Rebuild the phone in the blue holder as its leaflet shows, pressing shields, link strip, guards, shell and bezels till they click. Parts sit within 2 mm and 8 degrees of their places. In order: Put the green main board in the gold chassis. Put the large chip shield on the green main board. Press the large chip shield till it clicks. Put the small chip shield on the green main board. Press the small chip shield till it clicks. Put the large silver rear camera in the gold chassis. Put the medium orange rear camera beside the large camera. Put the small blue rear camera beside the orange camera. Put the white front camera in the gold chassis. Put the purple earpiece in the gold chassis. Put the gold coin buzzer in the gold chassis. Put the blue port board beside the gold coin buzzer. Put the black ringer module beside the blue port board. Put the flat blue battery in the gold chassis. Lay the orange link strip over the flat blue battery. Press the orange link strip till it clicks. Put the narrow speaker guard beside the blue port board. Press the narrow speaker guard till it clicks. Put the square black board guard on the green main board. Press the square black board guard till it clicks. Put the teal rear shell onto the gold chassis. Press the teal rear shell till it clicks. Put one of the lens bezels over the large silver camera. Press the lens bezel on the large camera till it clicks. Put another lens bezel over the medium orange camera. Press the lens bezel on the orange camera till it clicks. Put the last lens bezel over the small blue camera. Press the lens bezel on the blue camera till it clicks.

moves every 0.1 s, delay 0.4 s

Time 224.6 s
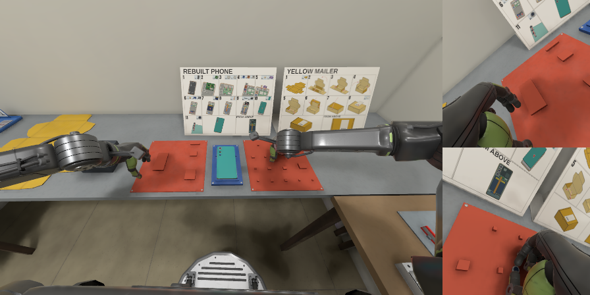C546 R559624352501600502536498593003t517533607i518557608m507543574r490540566l479539559e611545293 L434607326501600500501500400054t515488625i523418626m507419625r490459566l478461560e373547256

hold
R500498499
R500495499
R500492499t500503499m500500499r500500499l500500499
R501491499
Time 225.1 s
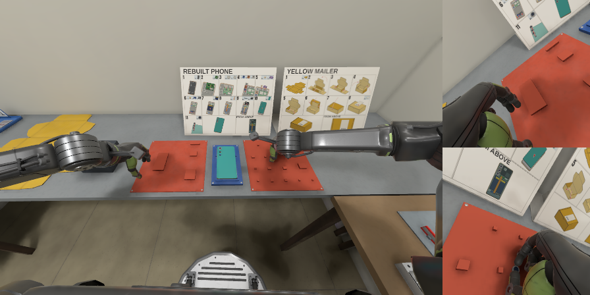C546 R559624352501600502536498593002t518533607i519557608m507543570r490541562l478540556e611545293 L434607326501600500501500400054t515488625i523418626m507419625r490459566l478461560e373547256

R499489499
R486485500500504500500
R471482501500508500500
R454487502500512500500
R443493502500515500500e443498534
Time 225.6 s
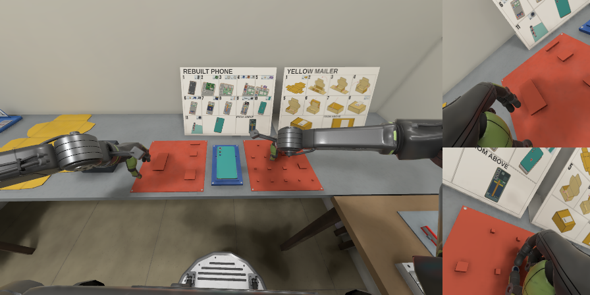C546 R559620352501600502536498593002t518533607i519557608m507543569r490541561l478540555e611543292 L434607326501600500501500400054t515488625i523418626m507419625r490459566l478461560e373547256

R438498502500516500500e434500532
R438499502500516500500
R438500501500516500500
R441500501500516500500
R450504501500513500500
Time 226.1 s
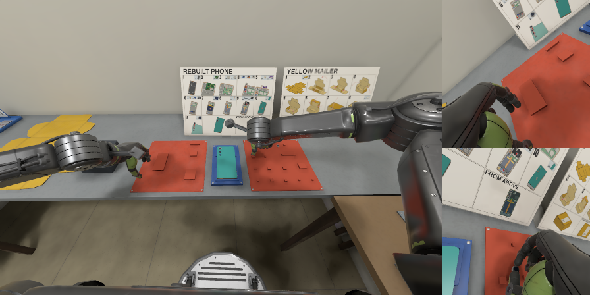C546 R534615354501600502556498583002t518533607i519557608m507543569r490541561l478540555e587541306 L435607326501600500501500400054t515488625i523418626m507419625r490459566l478461560e373546256

R463507501501510500500e454519502
R481505500e477514500
hold
R501499500500500501500
hold
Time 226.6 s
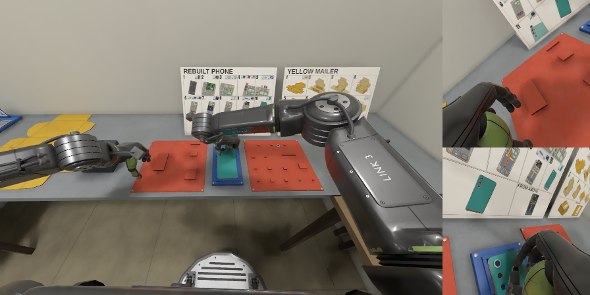C546 R506617355503600501576497565002t518533607i519557608m507543568r490541561l478540555e555548312 L435607326501600500501500400054t515488625i523418626m507419625r490459566l478461560e374546256

R501499499
hold
R501502499
R501505500e500508500
R501504500e498510501
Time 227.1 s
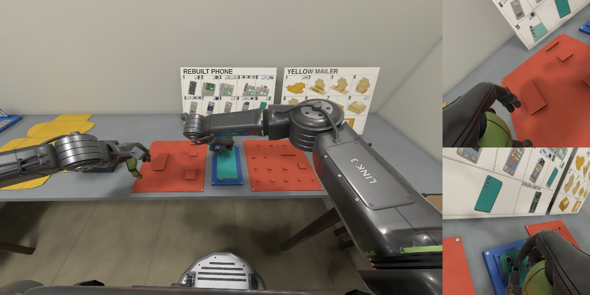C546 R504617355502600501576498564002t518533607i519557608m507543568r490541561l478540555e553550312 L435607326501600500501500400054t515488625i523418626m507419625r490459566l478461560e374546256

Le500502500
hold
hold
R500499498
R500499498500500499500e498505500
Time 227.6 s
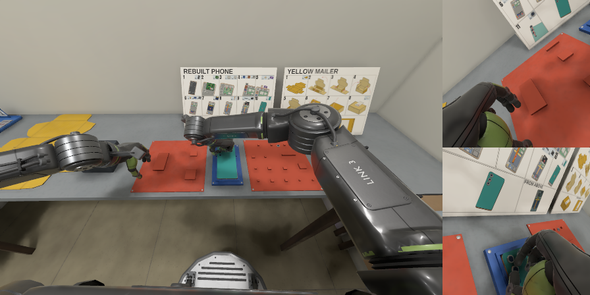C546 R504620355502600501576498564002t518533607i519557608m507543568r490541561l478540555e553553312 L435608326501600500501500400054t515487625i523418626m507419625r490459566l478461560e374547257

hold
hold
hold
R501499499
Ri500497499
